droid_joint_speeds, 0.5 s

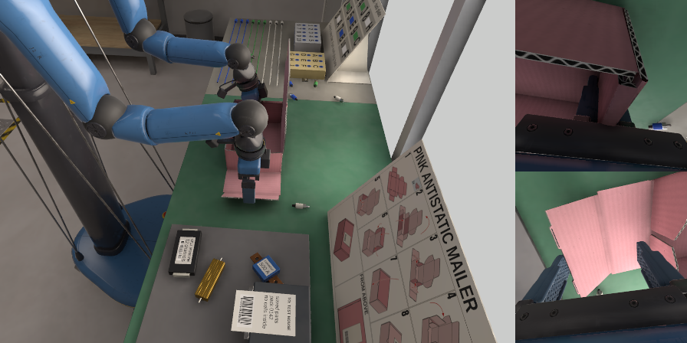R joints 4 13 90 7 -104 -3, 512 -219 70, 0 12 -99, -2 99 12, 94. L joints -15 4 91 -5 -77 17, 516 114 21, 32 0 -95, -2 100 0, 13. Torso joints 816. Base. Camera 569 -814 731, -5 69 -72, 100 8 1

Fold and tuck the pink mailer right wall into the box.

[0.12, 0.02, 0.03, 0.39, -0.11, 0.01, 0.00, 0.00, 0.00, 0.00, 0.00, 0.00, 0.00, 0.96, 0.000, 0.000, 0.000, 0.000]
